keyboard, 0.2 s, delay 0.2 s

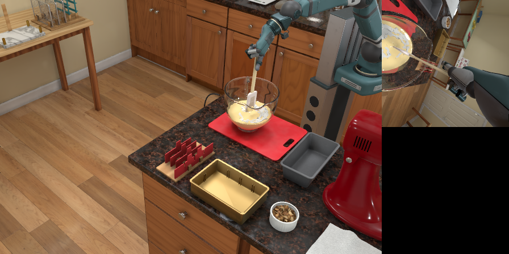R 200 665 1345, -80 55 25, -14 23 -96, 0, tips 66 95 79, 23 46 58, 5 45 53. Base. Camera 1915, 1 60 80, 100 -1 0

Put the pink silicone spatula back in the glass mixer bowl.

-
